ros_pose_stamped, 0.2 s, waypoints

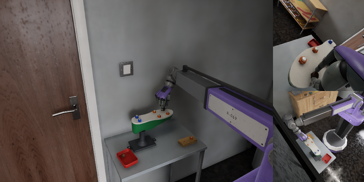R 747 -71 209, 0 0 -100, -27 96 0, 1, tips 14 32 122, 16 63 122, 7 33 70, -8 29 64, -17 31 56. Base. Camera -52 488 755, 83 -39 -41, -43 -90 -2
pose: {position: {x: 0.7472, y: -0.0706, z: 0.2085}, orientation: {x: -0.138, y: 0.990, z: -0.001, w: 0.000}}
gripper: {position: 0.0005}
thumb: {thumb_x: 0.0144, thumb_y: 0.0322, thumb_z: 0.1220}
index: {index_x: 0.0163, index_y: 0.0627, index_z: 0.1224}
middle: {middle_x: 0.0068, middle_y: 0.0327, middle_z: 0.0699}
ring: {ring_x: -0.0082, ring_y: 0.0288, ring_z: 0.0644}
little: {little_x: -0.0175, little_y: 0.0311, little_z: 0.0563}
base: {forward: 0.0000, left: 0.0000, turn_left: 0.000}

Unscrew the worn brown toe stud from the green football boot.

pose: {position: {x: 0.7472, y: -0.0707, z: 0.2088}, orientation: {x: -0.139, y: 0.990, z: -0.001, w: 0.001}}
gripper: {position: 0.0016}
thumb: {thumb_x: 0.0144, thumb_y: 0.0312, thumb_z: 0.1220}
index: {index_x: 0.0163, index_y: 0.0637, index_z: 0.1224}
middle: {middle_x: 0.0068, middle_y: 0.0328, middle_z: 0.0697}
ring: {ring_x: -0.0068, ring_y: 0.0288, ring_z: 0.0643}
little: {little_x: -0.0159, little_y: 0.0311, little_z: 0.0564}
base: {forward: 0.0002, left: -0.0001, turn_left: 0.000}
